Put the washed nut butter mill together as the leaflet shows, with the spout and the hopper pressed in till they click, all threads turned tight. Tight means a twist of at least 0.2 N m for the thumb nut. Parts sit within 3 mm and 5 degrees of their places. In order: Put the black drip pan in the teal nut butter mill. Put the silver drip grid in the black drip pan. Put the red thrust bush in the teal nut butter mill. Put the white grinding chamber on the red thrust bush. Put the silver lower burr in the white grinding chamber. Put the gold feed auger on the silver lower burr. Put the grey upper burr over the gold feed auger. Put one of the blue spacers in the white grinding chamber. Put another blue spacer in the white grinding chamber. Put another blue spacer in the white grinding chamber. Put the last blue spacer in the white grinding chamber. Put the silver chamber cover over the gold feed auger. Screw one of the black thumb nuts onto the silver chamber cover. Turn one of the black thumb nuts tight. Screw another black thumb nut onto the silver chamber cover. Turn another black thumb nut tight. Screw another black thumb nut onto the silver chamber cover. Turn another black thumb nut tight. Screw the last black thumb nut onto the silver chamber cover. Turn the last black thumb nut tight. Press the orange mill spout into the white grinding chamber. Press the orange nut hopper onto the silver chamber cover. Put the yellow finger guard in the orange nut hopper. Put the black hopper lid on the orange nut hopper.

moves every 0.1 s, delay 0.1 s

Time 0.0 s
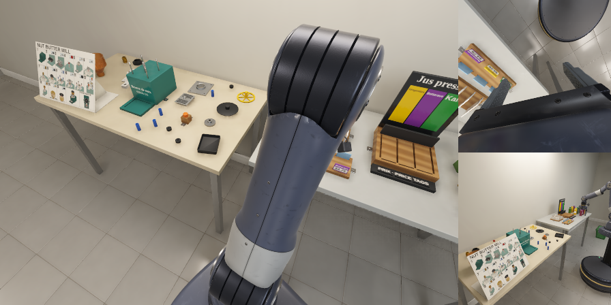C548 R563638361499600501427500432110e527533301 E457548

hold
E510502
E535507
E564513
E585517
E586518
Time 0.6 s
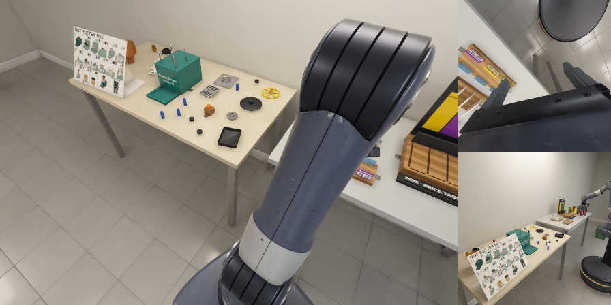C550 R584637350500600501416500445110e538532296 E467549

E565513
hold
hold
hold
hold
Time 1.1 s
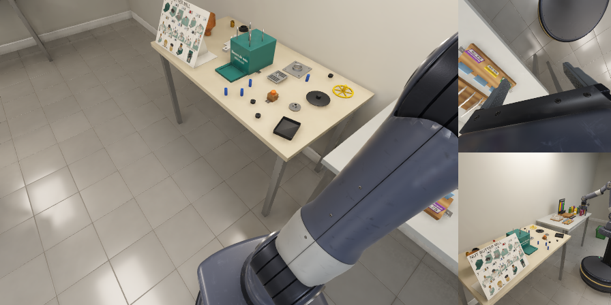C553 R614636324500600501405500470110e556531284 E483553

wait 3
R500497500
R500491500e500491500
R499483500e500482500
R499477500e500478500
R500473500e498478499
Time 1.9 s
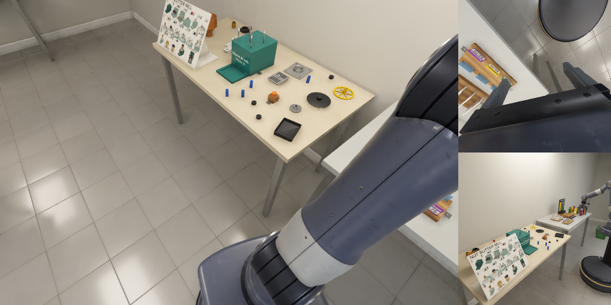C553 R615636323500600501405500470110e556531284 E483553

R500476500e499479499
R499479500e500480500
R499480500e500480500
R500480500e500480500
R500482500e501480501
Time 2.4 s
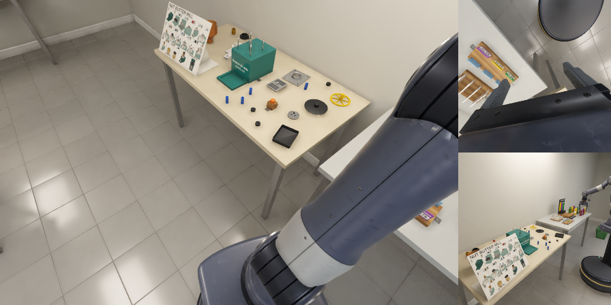C553 R615634323500600501405500470110e555531284 E483553

R500488500e503482502
Re503490502
hold
hold
hold
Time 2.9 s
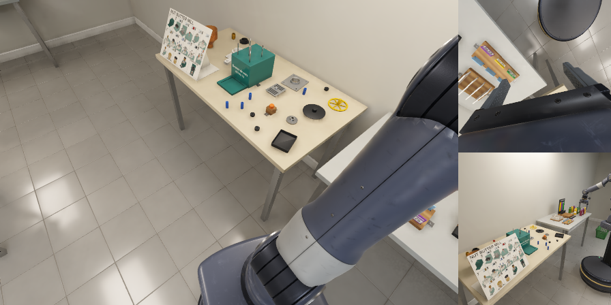C553 R615637323500600501405500470110e556531284 E483553

hold
R499488500
R500478500500501500500
R505475503500505500500
R510477507500510500500
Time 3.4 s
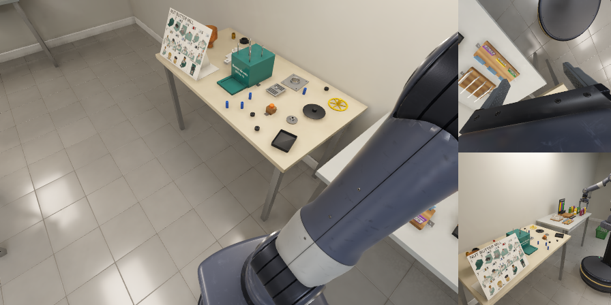C553 R615632323500600501404500471110e554530283 E483553

R515482511500514500500
R517487513500516500460
R518490513500516500460
R518490513500516500460
R516491512500515499460
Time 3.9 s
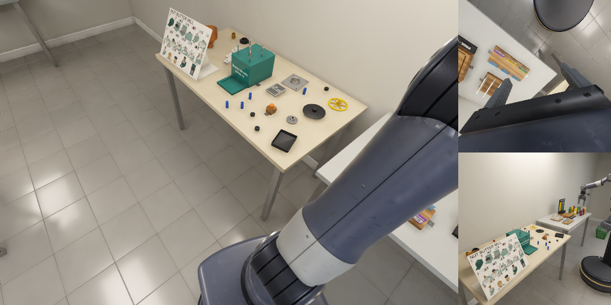C553 R623623329500600501400500495096e558532285 E483553

R513493509500513499460
R507496505500507500460
R502499502500502500460
R499500500500500500461
hold
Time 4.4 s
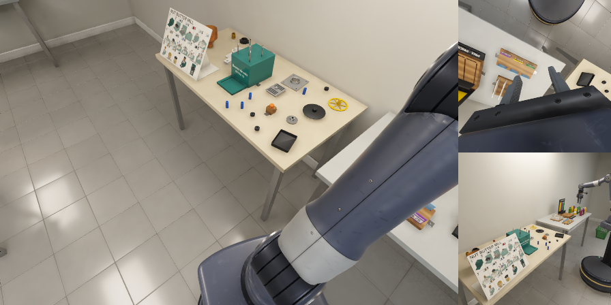C553 R628620333500600501401500514051e562534288 E483553

hold
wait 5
R499499500
hold
hold
hold
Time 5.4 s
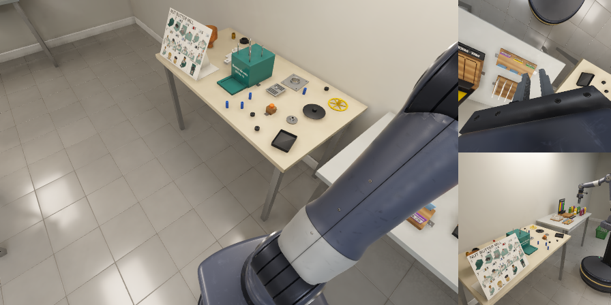C553 R628620333500600501401500513021e562534288 E483553

B501501499
B503503498
B506505495
B510508492
B513511489
B517515487
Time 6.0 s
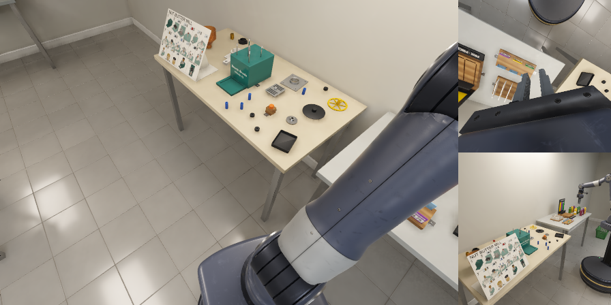C553 R628620333500600501401500513021e562534289 E483553

B520517484
B523519481
B525522479
B529525476
B532527474
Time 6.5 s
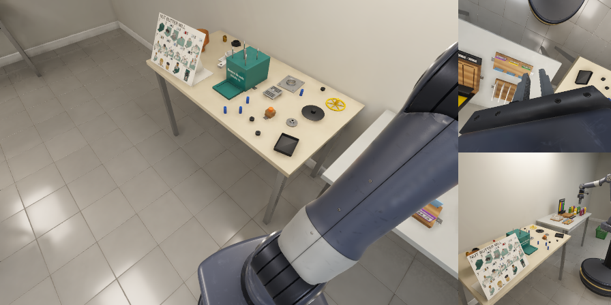C553 R628620333500600501401500513021e561534288 E483553

B535529472
B538531470
B540533468
B542535466
B545538463
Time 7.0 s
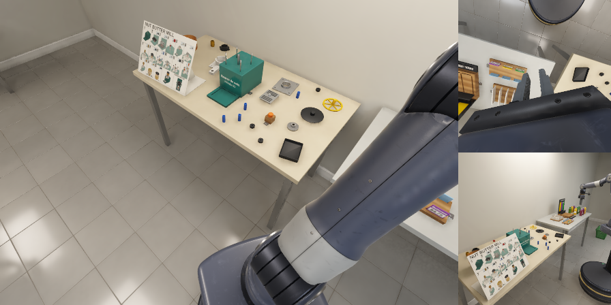C553 R628620333500600501401500513021e562534288 E483553

B547539462
B550541460
B552542459
B552542458
B554543457
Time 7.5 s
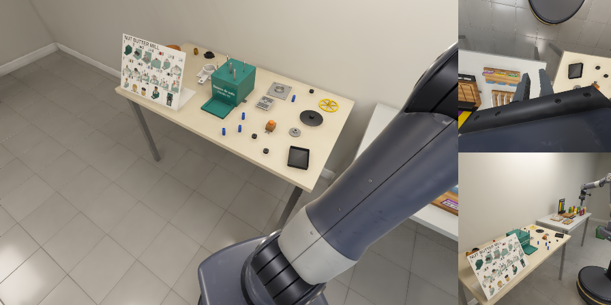C553 R628620333500600501401500513021e562534288 E483553

B556545455
B556545456
B558547454
B557547454
B559548452
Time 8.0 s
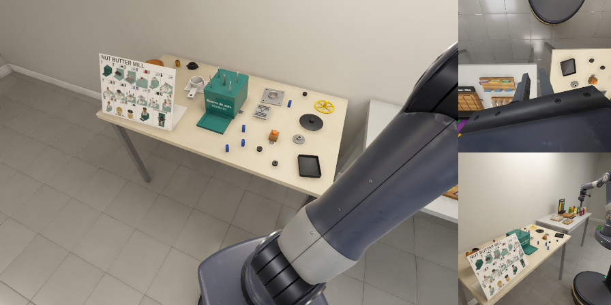C553 R628620333500600501401500513021e562534288 E483553

B558547453
B559547453
B559547453
B558547454
B556546455
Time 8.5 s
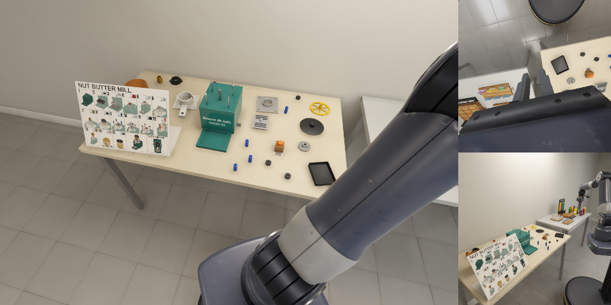C553 R628620333500600501401500513021e562534288 E483553

B557546455
B556545455
B554544457
B553543457
B551542459
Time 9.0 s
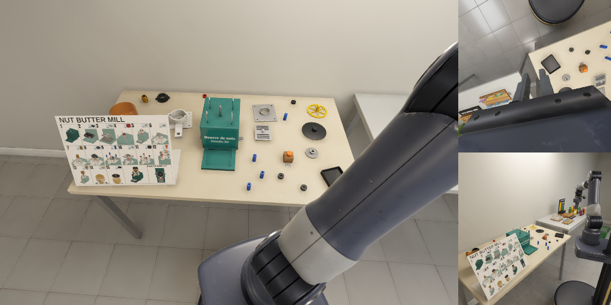C553 R628620333500600501401500513021e562534288 E483553

B550541460
B547539462
B545537464
B543535466
B540533468
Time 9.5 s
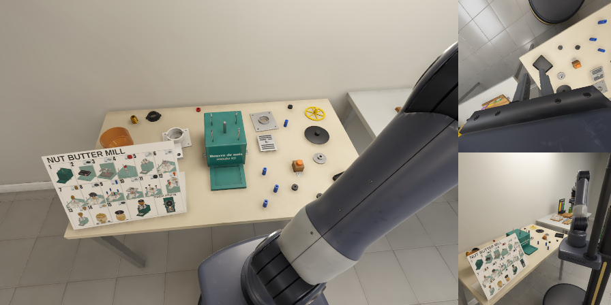C553 R628620333500600501401500513021e562534288 E483553

B537531470
B534529472
B532527474
B529524476
B526522479
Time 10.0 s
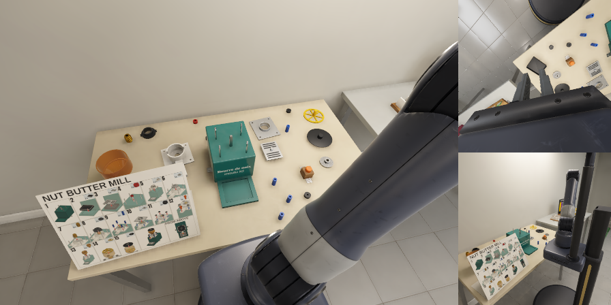C553 R628620333500600501401500513021e562534288 E483553

B522519482
B520517484
B517514486
B513512489
B509509492
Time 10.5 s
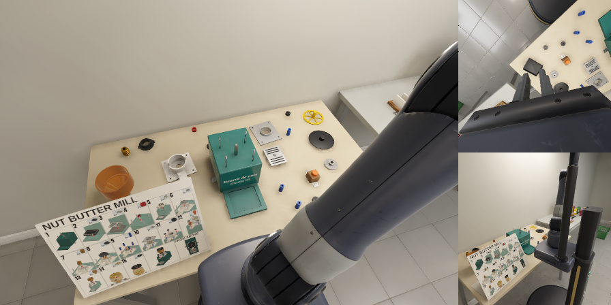C553 R628620333500600501401500513021e562534288 E483553

B506505495
B503502497
hold
hold
hold
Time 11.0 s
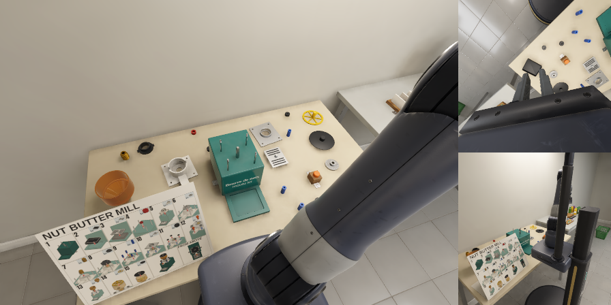C553 R628620333500600501401500513021e562534288 E483553

hold
R506511505500506500500
R512524510500512500500
R516536513500515500500
R517542514500515500500
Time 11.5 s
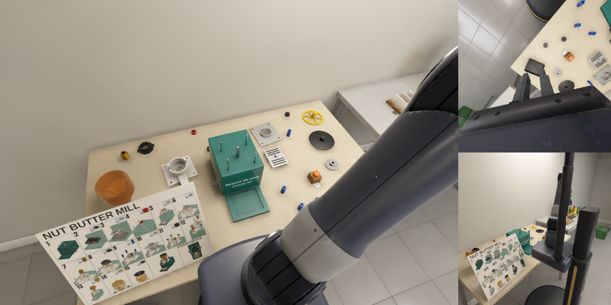C553 R632627336500600500403500525021e566536291 E483553

R517546513500515500500
R517547513500516499500
R517545513500516499500
R517545513500515499500
R516546513500515499500
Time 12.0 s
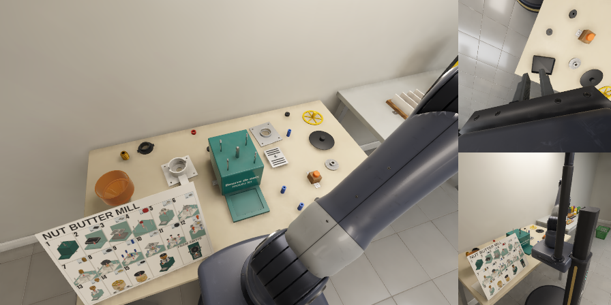C553 R641652344500600500415500552021e580549301 E483553

R516546513501515500500
R516545512501515500500
R515546511500514499500
R514546511500513499500
R513545511500512499500
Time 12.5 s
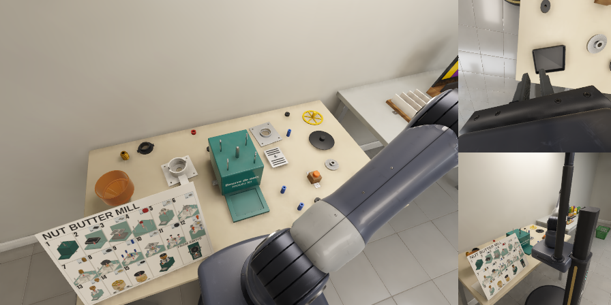C553 R650678351500600500433500574021e593568310 E483553

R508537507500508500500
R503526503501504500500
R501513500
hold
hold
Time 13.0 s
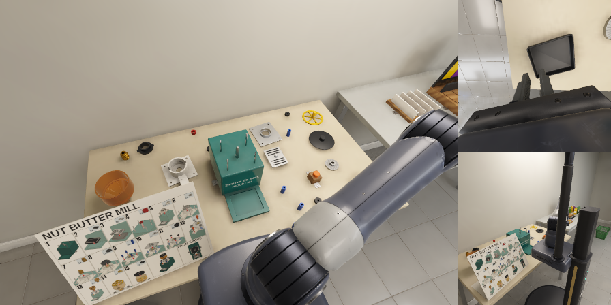C553 R654693353500600500441500581021e599582315 E483553

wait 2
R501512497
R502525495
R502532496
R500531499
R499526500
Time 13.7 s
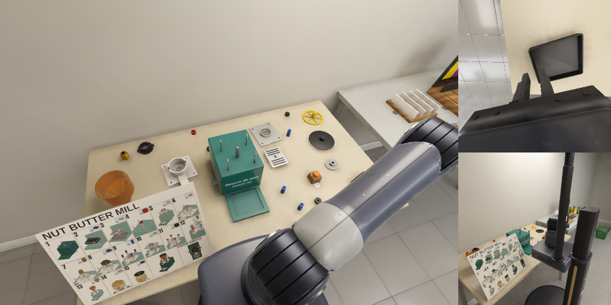C553 R655702352499600500441500581021e602589315 E483553

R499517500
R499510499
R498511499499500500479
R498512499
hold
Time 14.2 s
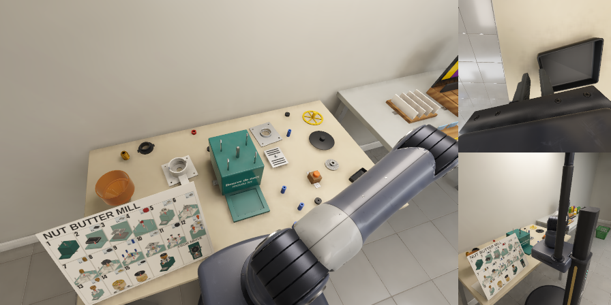C553 R655708353500600501441499581017e604594316 E483553

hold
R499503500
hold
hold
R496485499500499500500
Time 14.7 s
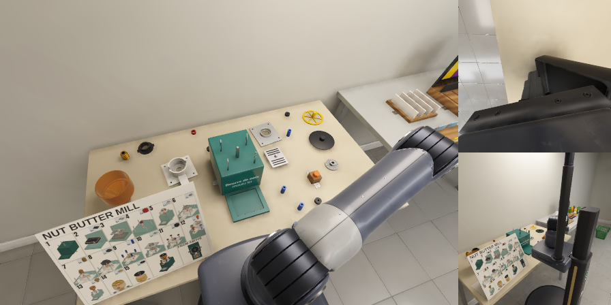C553 R655710352500600500441499581000e603595316 E483553

R491468499500497500500
R477461500500493500500
R462464499500489500500
R454469499500487500500
R451475499499486500500
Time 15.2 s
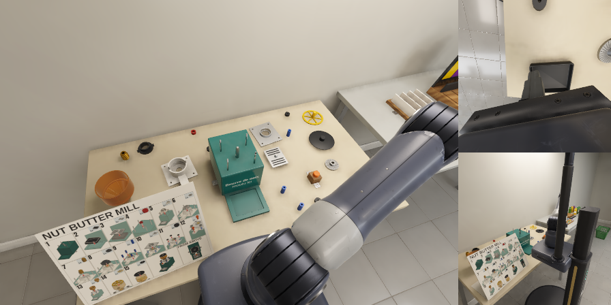C553 R643695352500600501431499573000e597578315 E483553

R448478498499485500500
R447480498500485500500
R447482498500485501500
R448483498500485501500
R448484499500485500500
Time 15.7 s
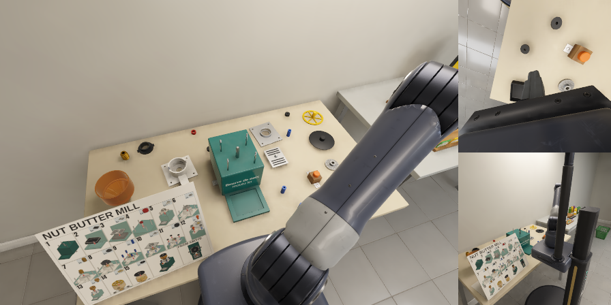C553 R614684351500600500414500550000e581558315 E483553

R447485499500484500500
R447486498500484501500
R447486498500485501500
R447486498499485500500
R447486499500485500500
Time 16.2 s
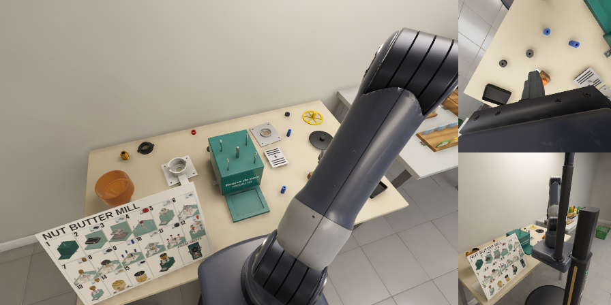C553 R586676350500600500403500523000e563546314 E483553

R447487499500484501500
R447488498500484501500
R446488498500484501500
R446489498500484500500
R446491499500484500500
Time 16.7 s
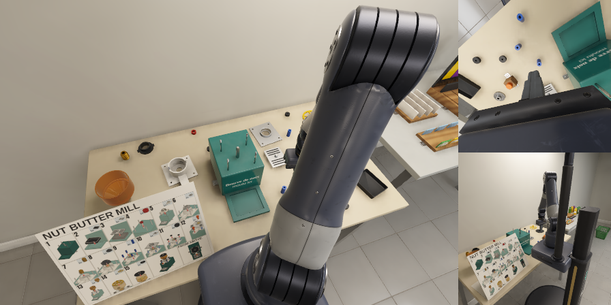C553 R556669348500600500400500493000e545537309 E483553

R447495499500485501500
R454509499500487501500
R465525500500490501500
R481540500
R494549500500499501500
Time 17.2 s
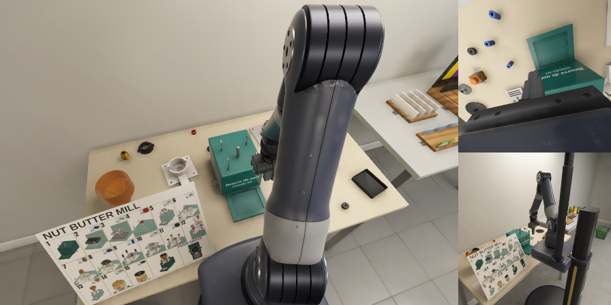C553 R533674348501600500405501470000e532537312 E483553

R500549500
R501542500
R501529500
R500516499
R500506499
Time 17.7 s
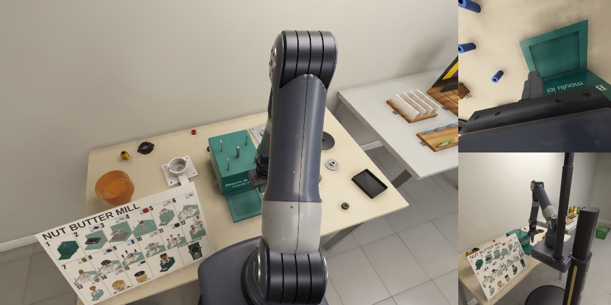C553 R532696348500600500405500470000e532554333 E483553

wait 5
R501499499
hold
hold
hold
R510489500500503500500
R522479501500506500500
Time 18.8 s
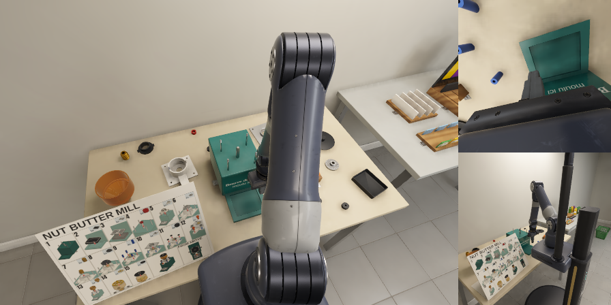C553 R533697348500600500405500470000e533555334 E483553

R537481501500511500500
R548489501500515500520
R554493502500517500500
R555496502500517500500
R554498502500517499500
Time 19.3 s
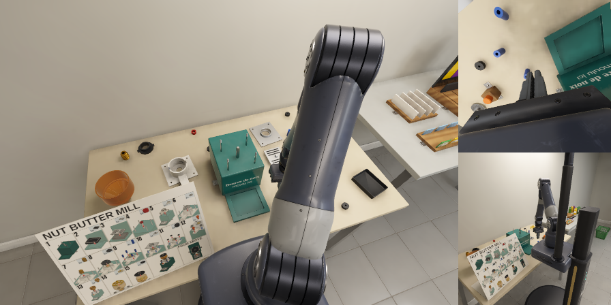C553 R553689349500600500400500491009e547549326 E483553

R555499502500517499500
R554500502500517499500
R554500502500517499500
R553501502500517500500
R554501502500517500500
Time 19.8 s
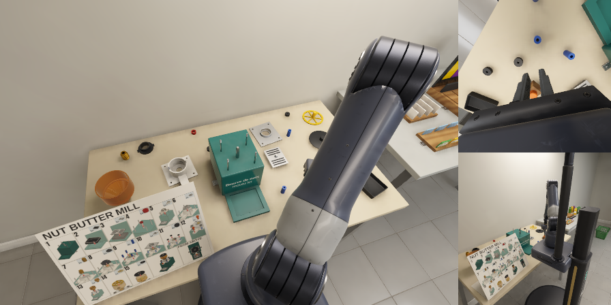C553 R583689350500600500403500523020e565553322 E483553

R554501502500517499500
R553501502500516499500
R553502502500516499500
R553502502500517499500
R552503502500517499500
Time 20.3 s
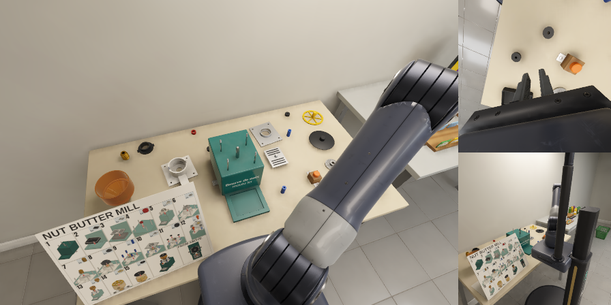C553 R613690352500600500415500553020e580561318 E483553

R553503502500517500500
R554505502500516500500
R553506502500516499500
R551510502500516499500
R547514502500515499500
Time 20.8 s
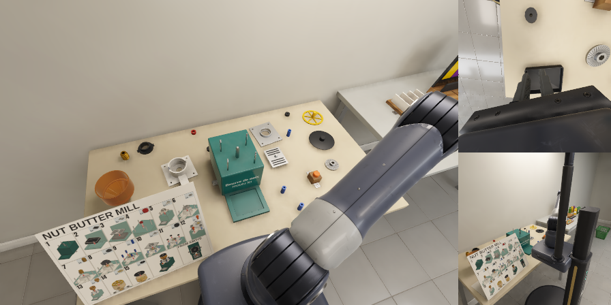C553 R642692354499600500436500577020e594575316 E483553

R532519501500510499500
R516521501500505499500
R504513500
hold
hold
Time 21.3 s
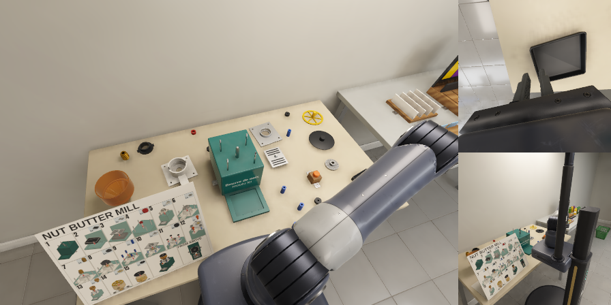C553 R657701354500600499449500586020e602591316 E483553

hold
hold
hold
R499499500
hold
R498499500
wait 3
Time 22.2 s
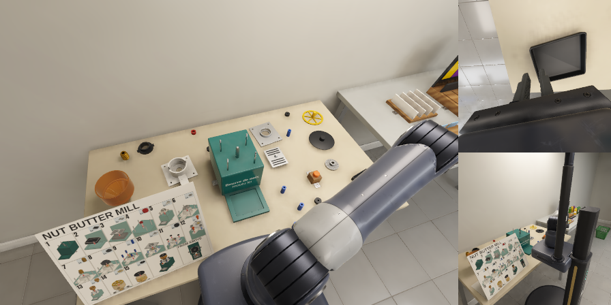C553 R657701355500600500449500586020e602591316 E483553

R498511500501501500500
R496522500501501499500
R497522500
R498514500
R499508499
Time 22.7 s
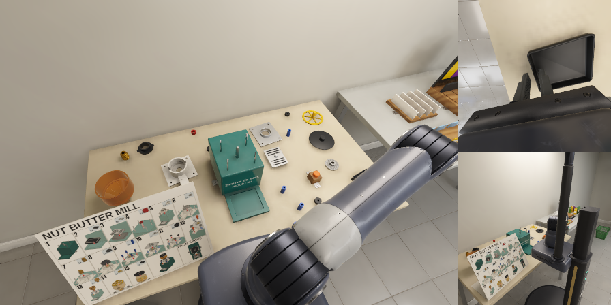C553 R656709355501600500450500586020e603595317 E483553

R499503499
R499501500
R499500500500500500480
hold
hold
